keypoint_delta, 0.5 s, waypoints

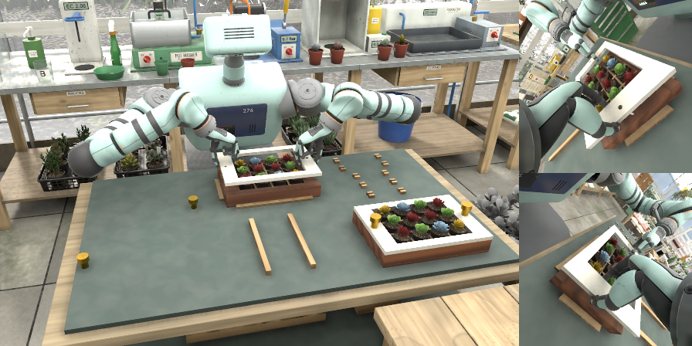R -96 609 1146, 0 100 -1, 98 0 21, 20, tips 13 17 105, 13 61 105, 5 37 53. L 132 610 1147, 0 100 -1, 98 0 21, 19, tips 13 -17 104, 13 -61 105, 5 -37 53. Base. Camera 699, 0 49 87, 100 0 0

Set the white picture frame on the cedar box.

R500507500515500502486500496t501516497i502483496m500500500 L499507500486500498516500504t501485497i502517496m500500500 B500500500
